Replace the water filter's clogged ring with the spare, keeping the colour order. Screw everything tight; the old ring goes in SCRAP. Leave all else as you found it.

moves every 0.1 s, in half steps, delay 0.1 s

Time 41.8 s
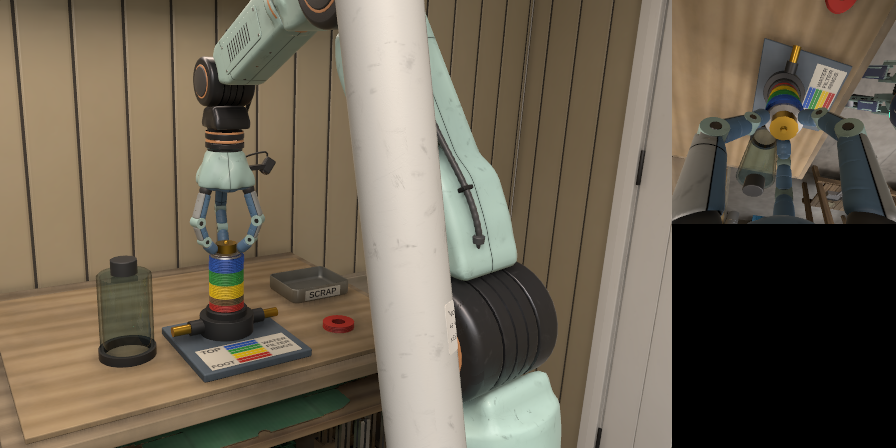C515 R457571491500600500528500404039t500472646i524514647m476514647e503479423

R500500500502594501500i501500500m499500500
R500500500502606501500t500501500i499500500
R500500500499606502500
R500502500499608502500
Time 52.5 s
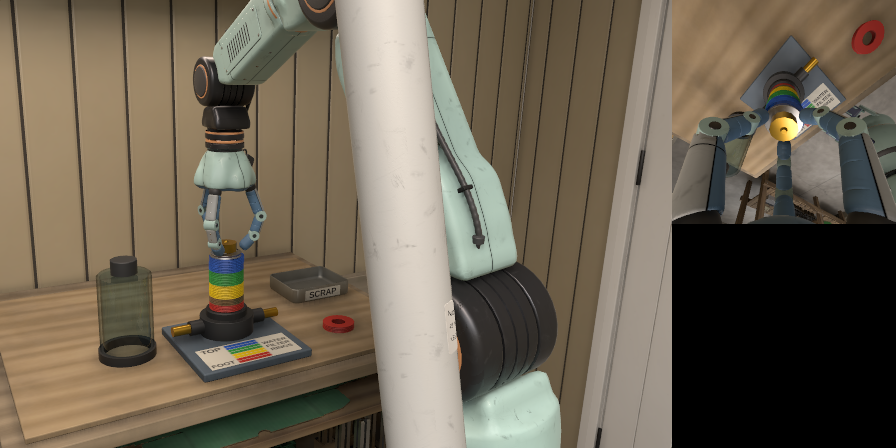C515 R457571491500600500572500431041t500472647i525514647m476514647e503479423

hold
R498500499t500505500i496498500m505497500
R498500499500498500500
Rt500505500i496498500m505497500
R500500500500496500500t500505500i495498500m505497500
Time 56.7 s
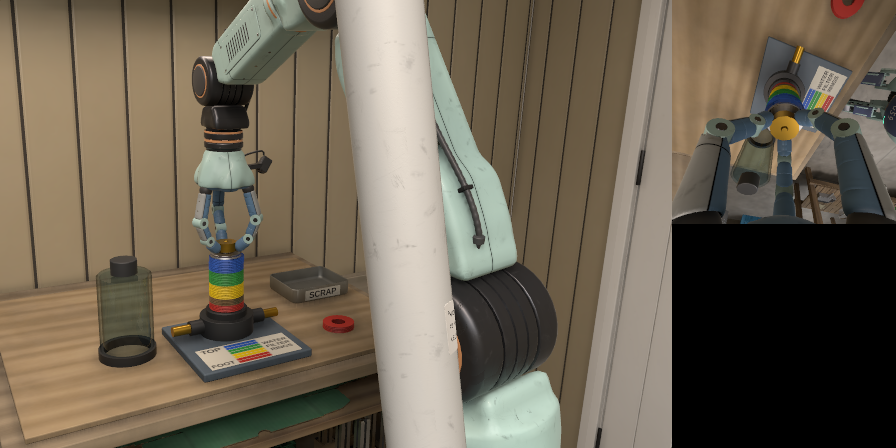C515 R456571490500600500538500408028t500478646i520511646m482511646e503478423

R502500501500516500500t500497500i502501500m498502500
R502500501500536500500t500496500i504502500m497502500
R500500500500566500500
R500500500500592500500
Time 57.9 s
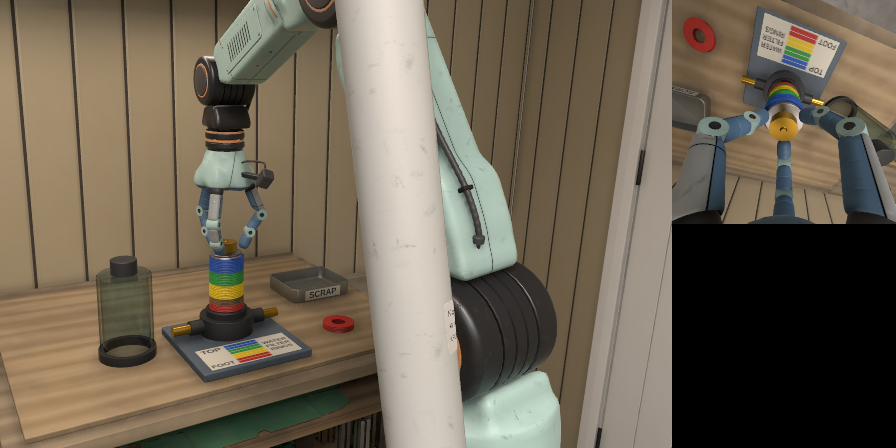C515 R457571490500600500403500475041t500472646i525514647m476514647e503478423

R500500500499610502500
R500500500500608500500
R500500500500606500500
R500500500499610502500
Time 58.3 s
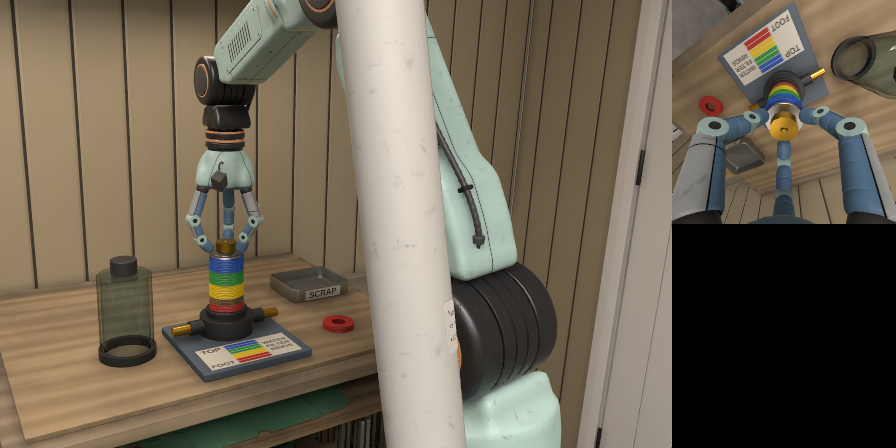C515 R457571491500600500415500553041t500472646i525514647m475514647e503478423

R500500500499608502500
R500500500500610500500
R500500500500608500500
R500500500500606500500
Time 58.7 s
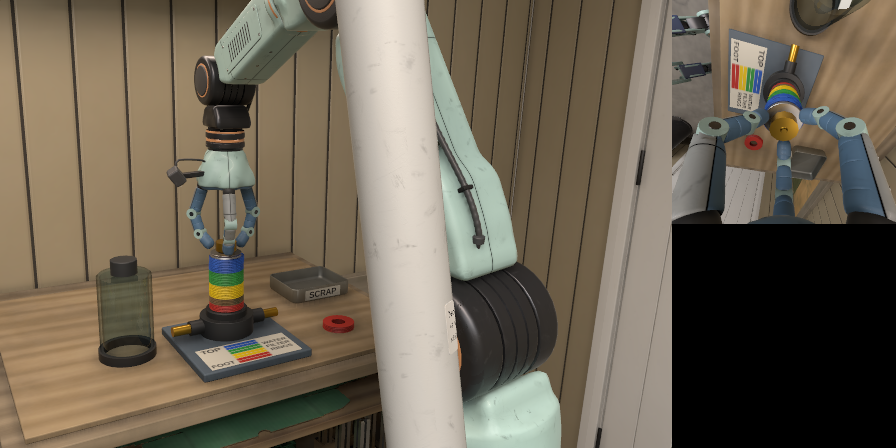C515 R457571491500600500482500598041t500472646i525514647m475514647e503478423

R500500500500606500500
R500500500502610501500
R500500500502608501500
R500500500499606502500
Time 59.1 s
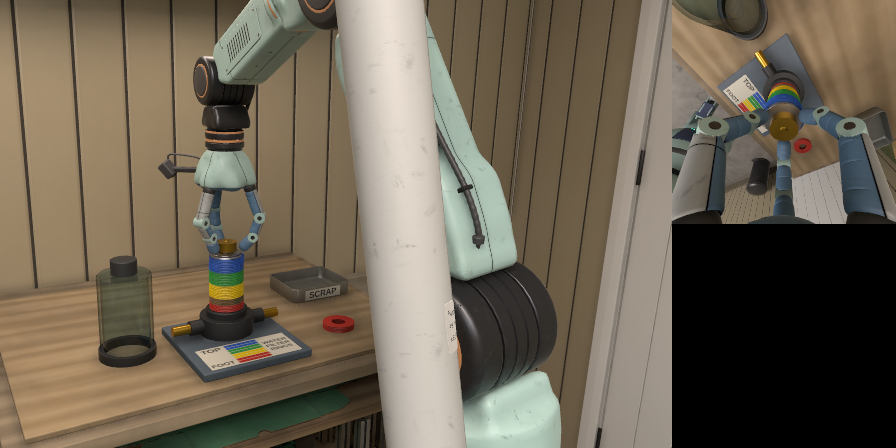C515 R457571491500600500559500581041t500472646i525514647m475514647e503478423

R500500500499610502500
R500500500500608500500
R500500500500606500500
R500500500500608500500
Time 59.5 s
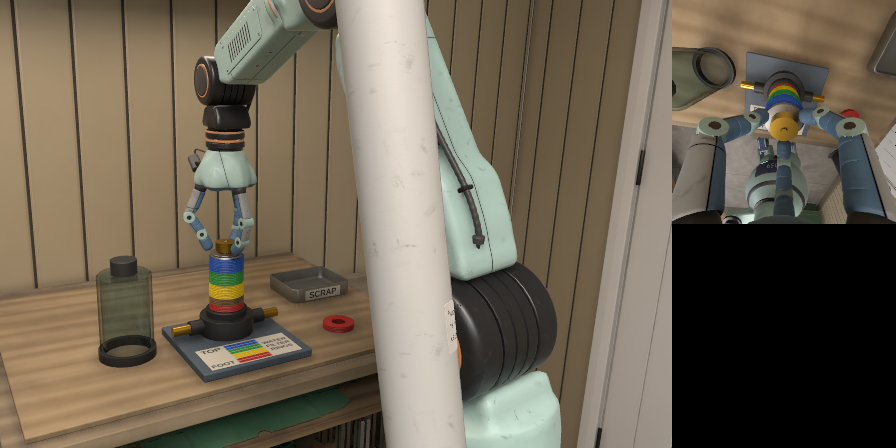C515 R457571491500600500599500514041t500472646i525514647m475514647e503478423

R500500500500608500500
R500500500502602501500
R500500500502562501500
hold
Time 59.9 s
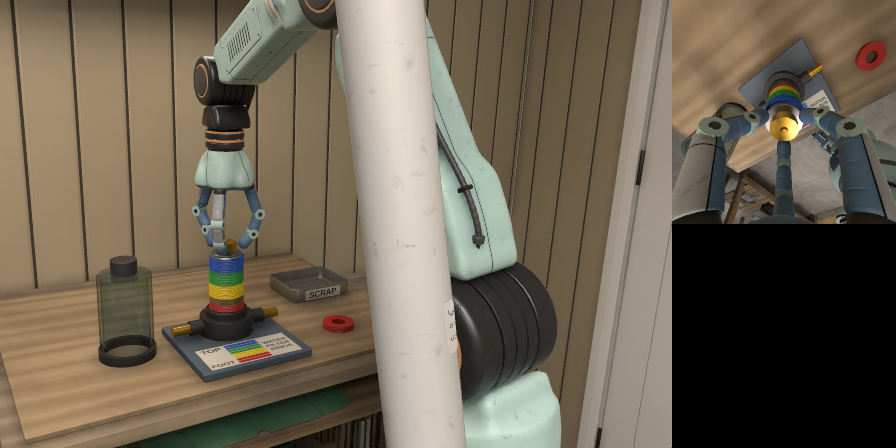C515 R457571491500600500579500439041t500472646i525514647m475514647e503478423

hold
hold
Rt500504500i495497500m505497500
hold
R500500500498498499500t500504500
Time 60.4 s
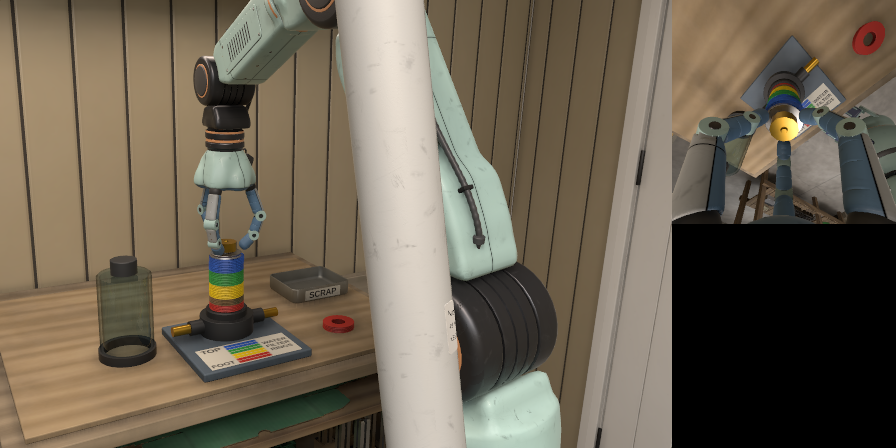C515 R457571491500600501573500431039t500473646i524514647m476514647e503478423

R498500499498496499500t500504500i495497500m505497500
R498500499500488500500t500505500i499500499m501500499
R500500500500474500500t500502499i495498498m504498498
R500500500500442500500t500507497i488493494m512494494
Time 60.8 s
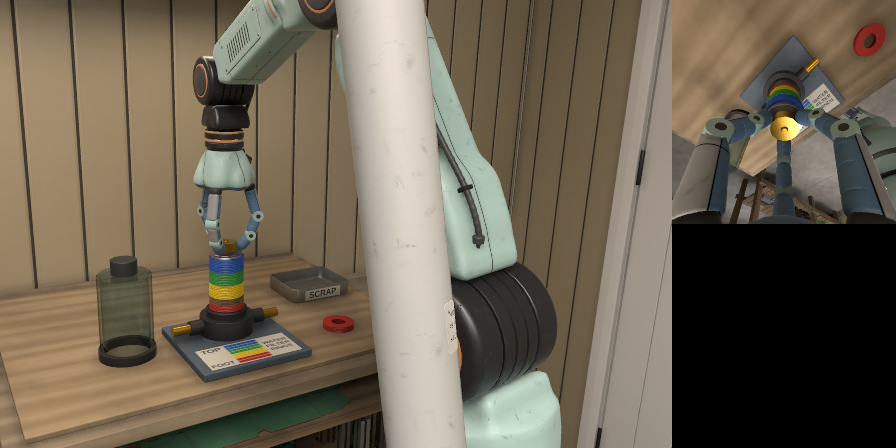C515 R457571491500600500576500435031t500477647i521512647m480511647e503479423

R500500500500410500500t500512494i482488490m518490491
R500498500500394500500t500514494i481487490m520490490
R500498500500390500500i482487490
R500498500500390500500
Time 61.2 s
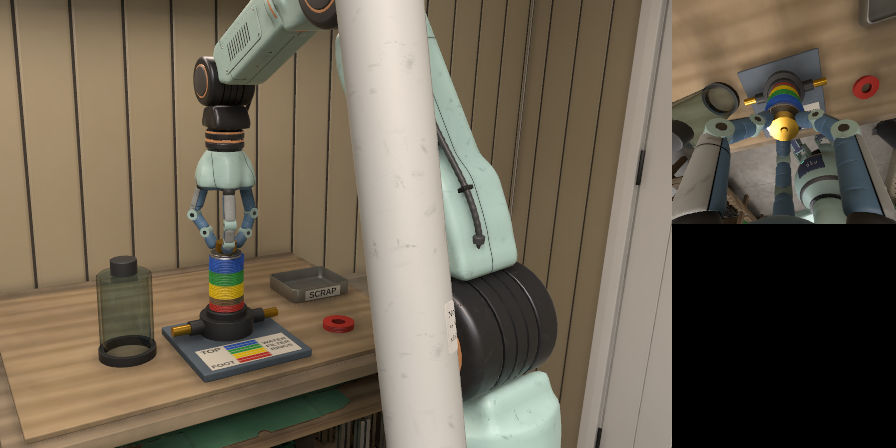C515 R457571490500600500599500488028t500478646i519512646m481510646e503479423

R498498499500390500500
R498498499500392500500t500513494
R498498499500390500500
R498498499500392500500
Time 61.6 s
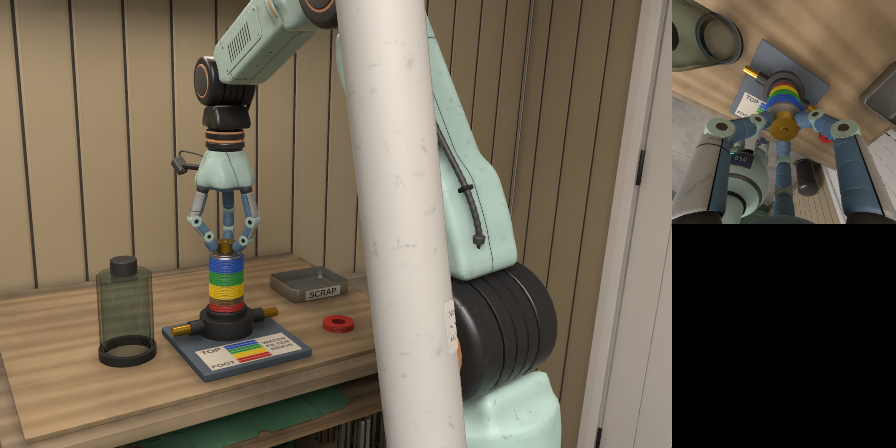C515 R457571490500600500576500565027t500478646i518512646m481510646e503478423

R498498499500390500500
R498498499500392500500
R498498499501390498500
R498498499501392498500i483486490m520492490
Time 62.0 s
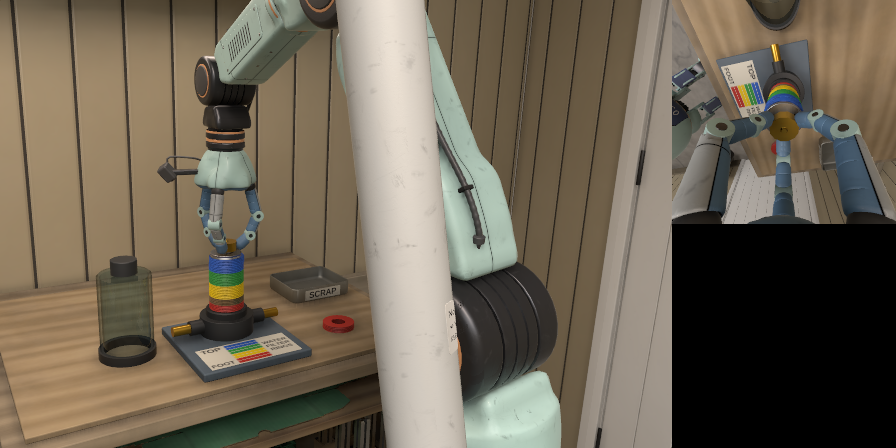C515 R457571491500600500504500600027t500479646i518512646m481510646e503478423

R498498499500392500500
R498498499500390500500
R498498499500390500500
R498498499500390500500
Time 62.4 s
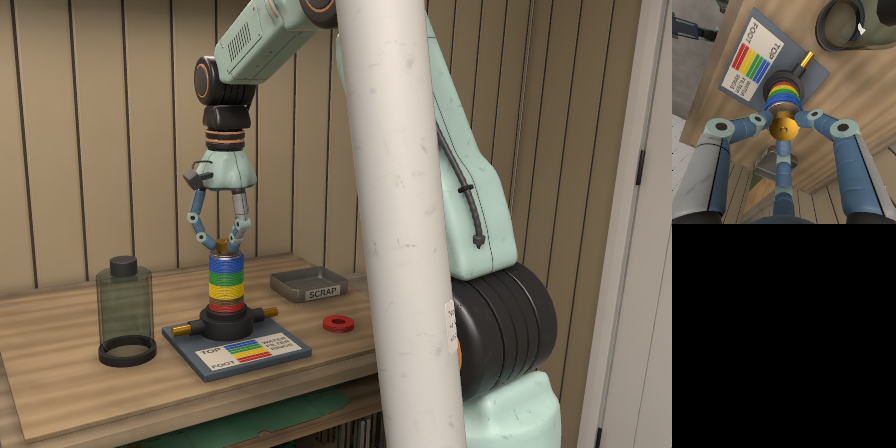C515 R457571491500600500430500572027t500478646i518511646m481510646e503478423

R498500499501392498500
R500498500501390498500
R501498498498392499500
R501500498500392500500
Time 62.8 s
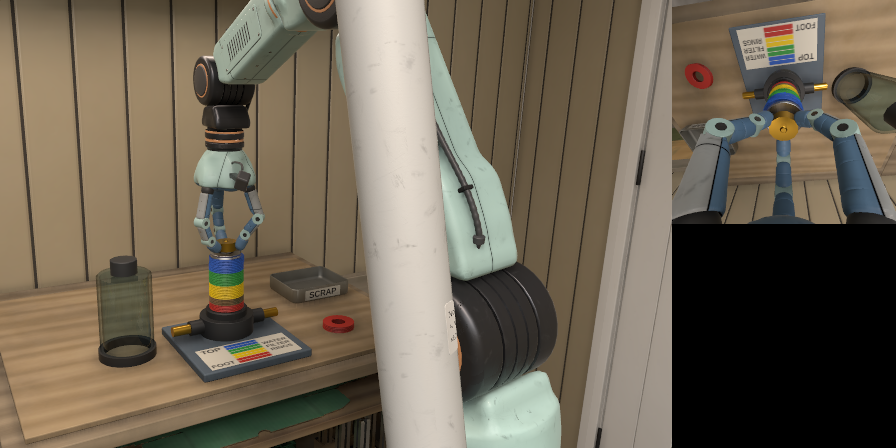C515 R457571491500600500400500497027t500478646i519511646m482510646e503478423

R500498500500390500500
R500498500501390498500
R500500500501390498500
R500498500500390500500
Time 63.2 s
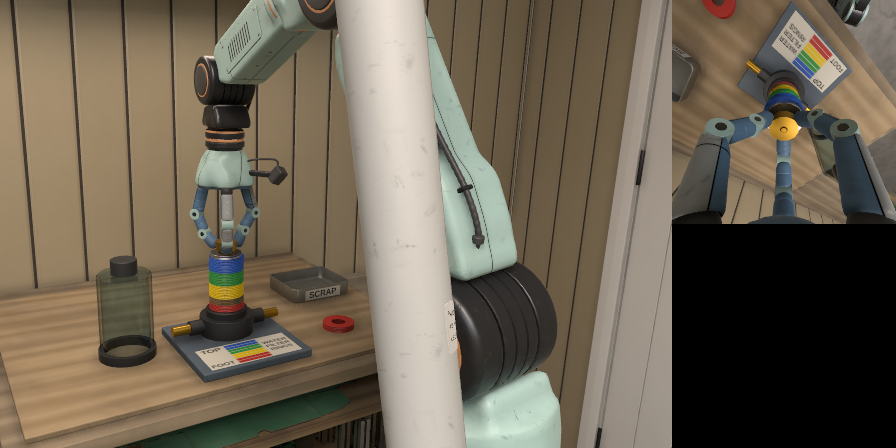C515 R457571491500600500434500425027t500478646i519511646m482510646e503479423

R500498500500392500500
R500500500500392500500
R500500500500396500500
R500498500500436500500
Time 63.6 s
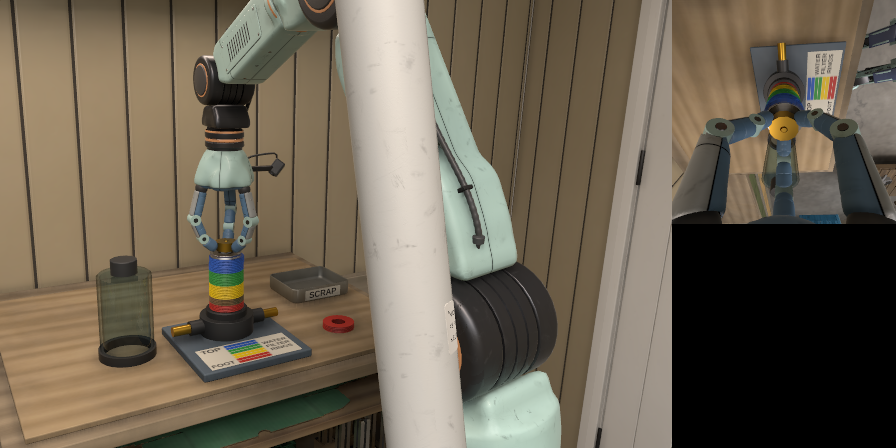C515 R457571490500600500510500401027t500478646i519511646m482510646e503479423

hold
hold
Ri483487490m518493491
Rt500511496i487490493m514494494
R499500502t500504499i495496498m505498498
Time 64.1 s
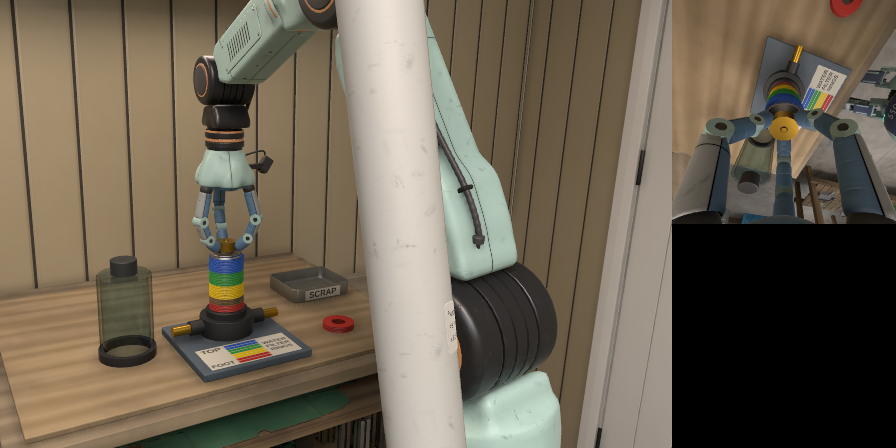C515 R457571490500600500537500407027t500478646i519510646m482510646e503479423

R501500503502504501500t500499500i501501500m499500500
R501500503502516501500t500497500i502501500m497501500
R502500501500534500500t500495500i504502500m496502500
R500500500500566500500
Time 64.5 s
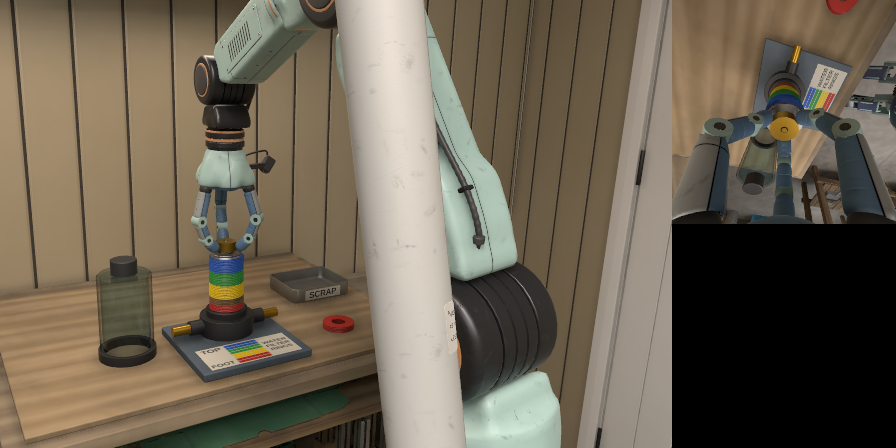C515 R457571491500600500529500404033t500476646i521512647m479512647e503478423

R500500500500594500500t500498500i502501500
R500500500499606502500i501501500m498501500
R500500500499608502500t500499500i501501500
R500500500500608500500
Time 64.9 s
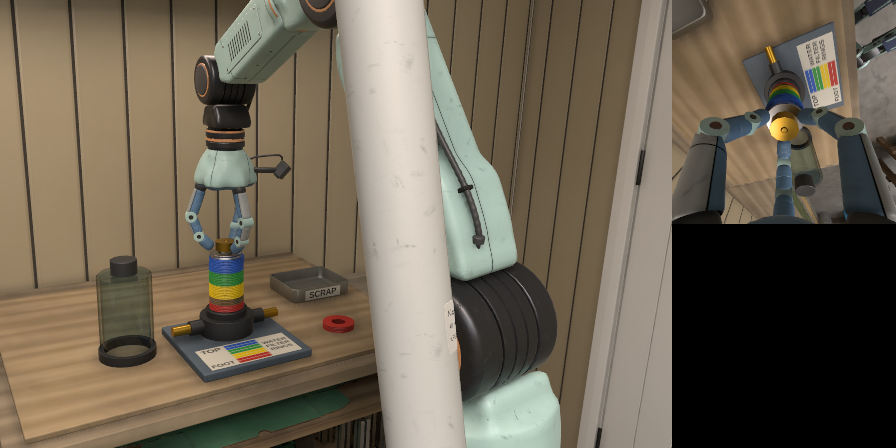C515 R457571491499600500461500408039t500473646i524513647m477513646e503478423

R500500500500610500500
R500500500500608500500
R500500500499606502500
R500500500499608502500
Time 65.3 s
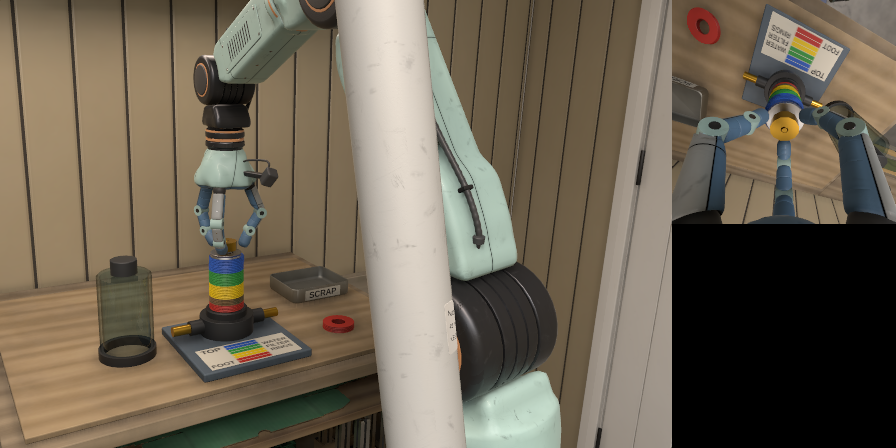C515 R457571491500600500406500465040t500472646i525514647m476514647e503478423

R500500500500610500500
R500500500500608500500
R500500500499608502500
R500500500499608502500
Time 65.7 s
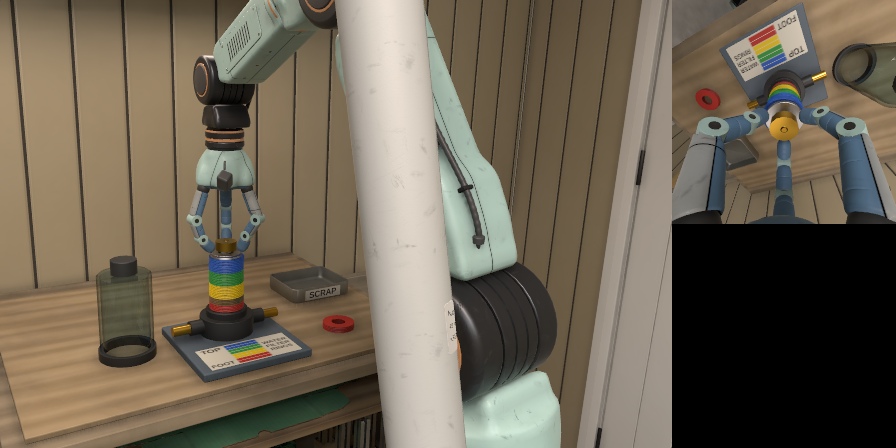C515 R457571491500600500411500545040t500472646i525514647m476514647e503478423

R500500500500600500500
R500500500500562500500
R500500500500522500500
hold
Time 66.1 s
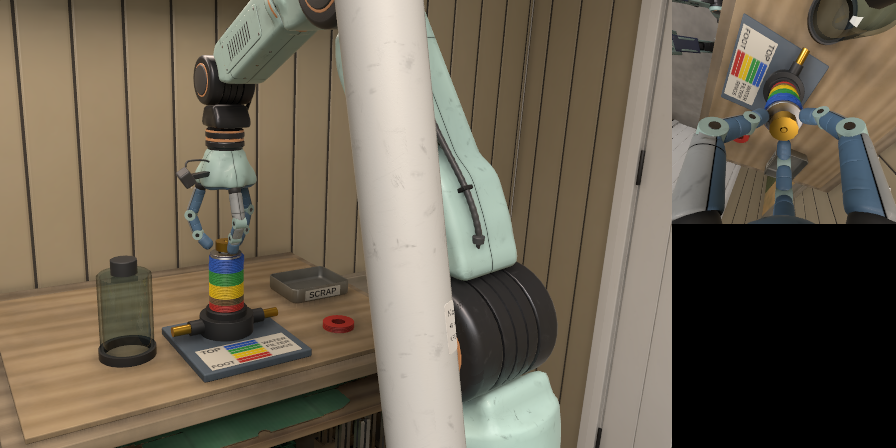C515 R457571491500600500450500587040t500472646i525514647m476514647e503478423

hold
Rt500504500i495497500m504498500
hold
Rt500504500m504498500
Rt500504500i495497500m504497500
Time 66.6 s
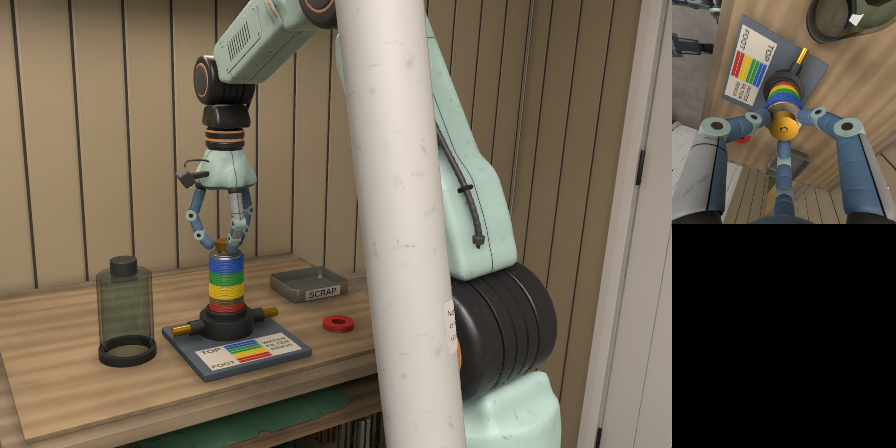C515 R457571491500600500451500587034t500475646i522512647m478513647e503478423

Rt500504500i499500500m504497500
Rt500501500i498499499m501499500
Rt500508497i488493494m510494495
Rt500514493i480488489m518490489
R500500500500494500500t500515493i480488489m519489489
R500500500500458500500m518490490
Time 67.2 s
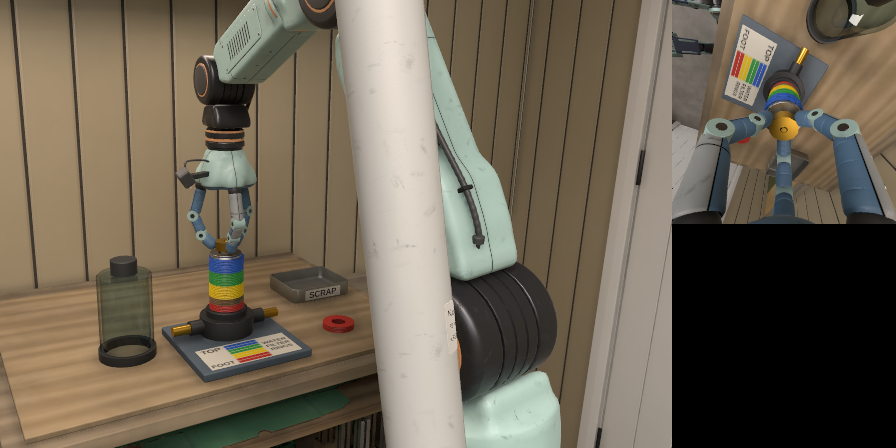C515 R457571491500600500451500587028t500478646i519511646m481511646e503478423

R500498500500420500500
R500498500500402500500
R498498499500400500500t500515493i480488489m519490489
R498498499500402500500t500517492i478487487m522488488
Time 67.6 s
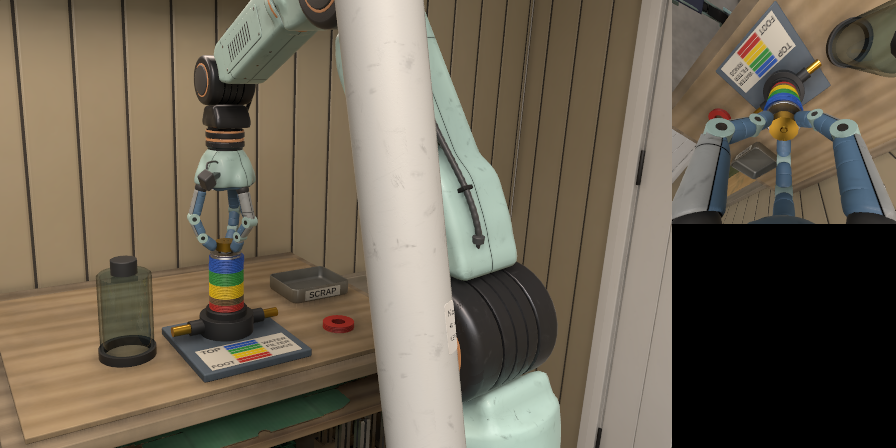C515 R457571491500600500415500553027t500478646i519511646m481510646e503478423

R500498500501400498500t500519491i476485485m524487486
R500498500501400498500t500520490i475485484m526487484
R500498500500402500500
R500496500500400500500
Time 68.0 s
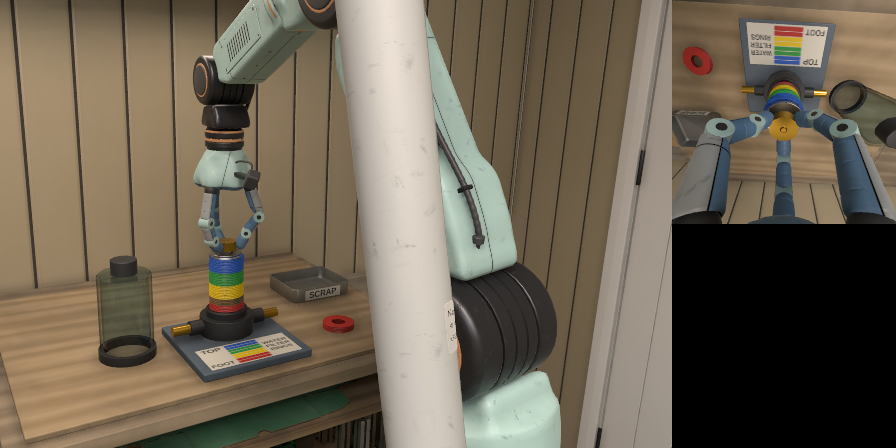C515 R457571491500600500402500481027t500478646i518511646m482510646e503478423

R500496500500400500500
R500496500500400500500
R500496500500402500500
R500496500503400499500
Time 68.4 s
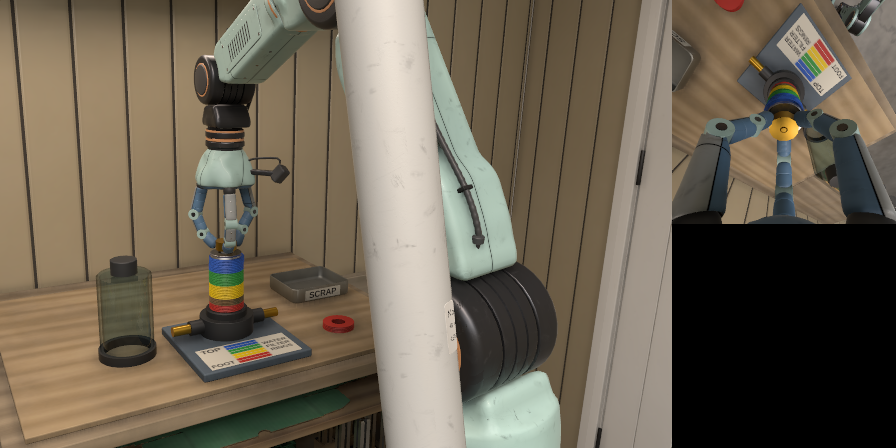C515 R457571491500600500441499419027t500478646i519511646m482510646e503478423

R500496500503400499500
R500496500500400500500
R499496502500406500500
R499496502500440500500
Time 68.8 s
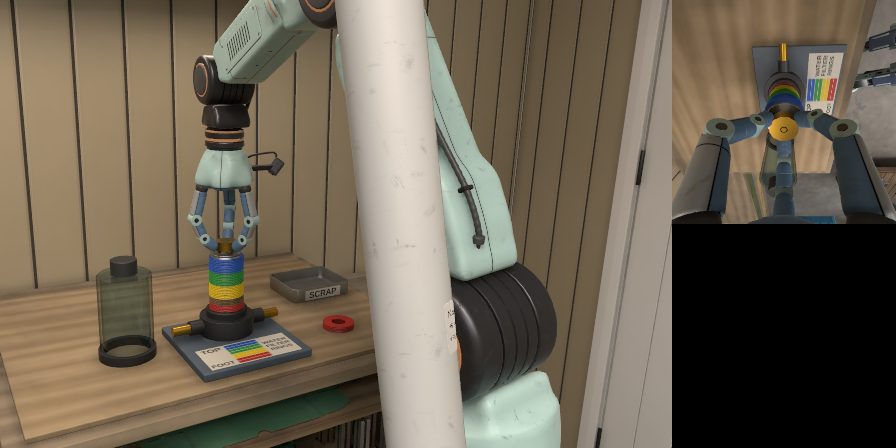C515 R457571491500600500512500401027t500478646i519511646m482511646e503478423

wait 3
R500494500
R500492500
hold
hold
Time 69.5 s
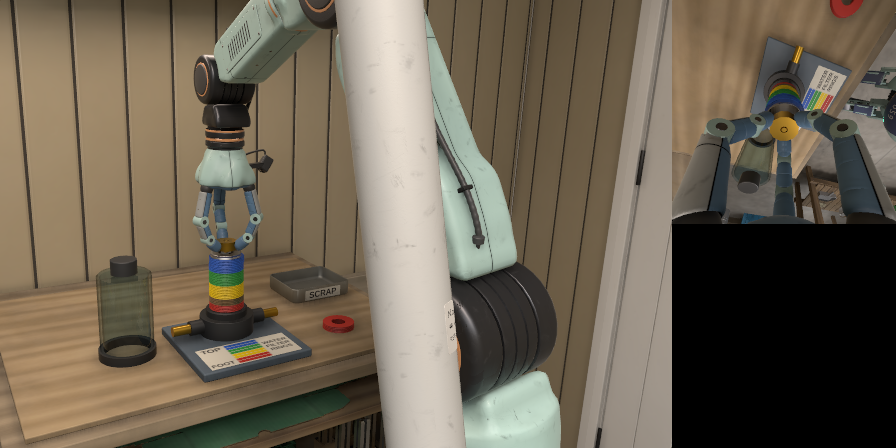C515 R457570491500600500537500407027t500479646i519511646m482511646e503478423

R500500500500500500500
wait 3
R500494500t500512495i484490492m516491492
R500492500500504500500t500502499i497498499m503498499
R500492500502518501500t500498500i501501500m499501500
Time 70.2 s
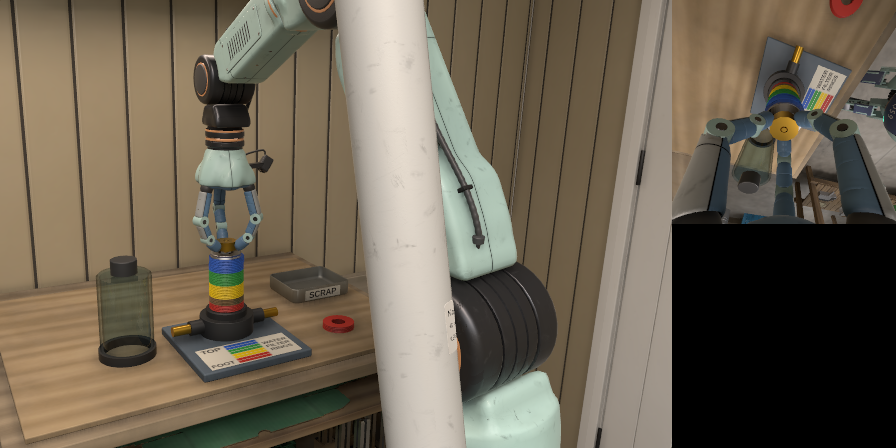C515 R457570491500600500537500407027t500478646i519511647m482511646e503478423

R500494500502534501500t500496500i503502500m497502500
R501496498500564500500t500496500i503502499m496501499
R500500500497594501500t500497500
R500502500499606502500i502502500m497501500
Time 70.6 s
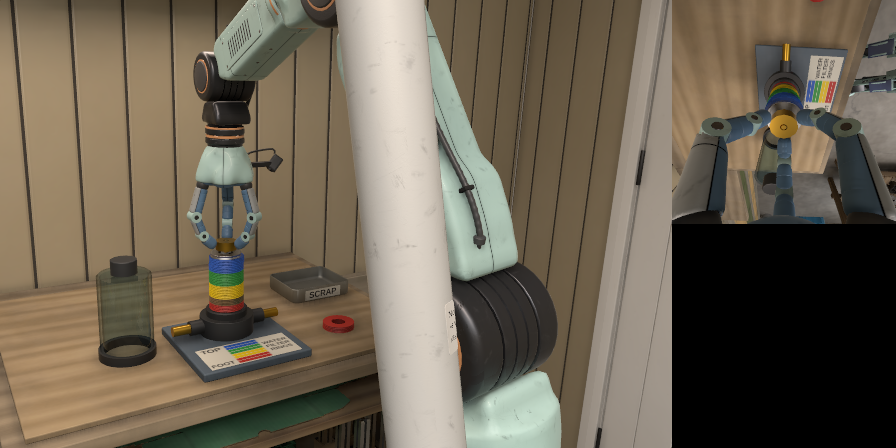C515 R457569490500600500501500400035t500474646i522513646m478513646e503478423

R500504500500608500500t500499500i502501500
R500502500500608500500t500499500
R500502500500608500500
R500502500500608500500t500499500m499501500
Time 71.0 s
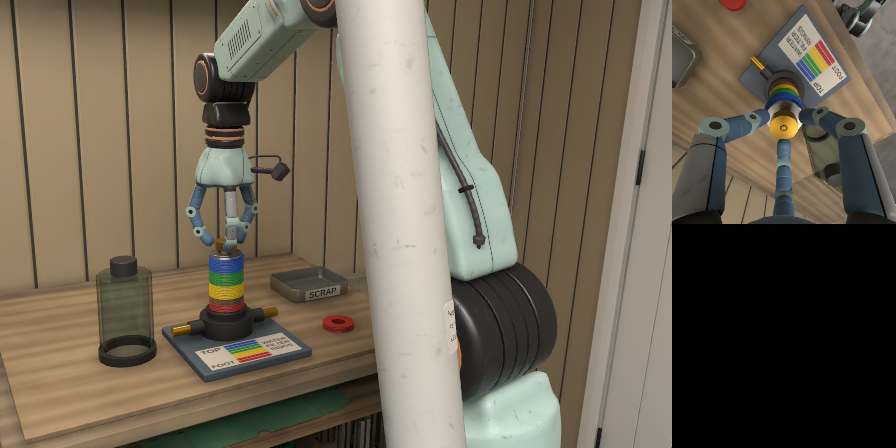C515 R457570491500600500428500431039t500473646i524514646m476514646e503478423

R500502500499608502500
R500500500499608502500
R500500500500608500500
R500502500500608500500
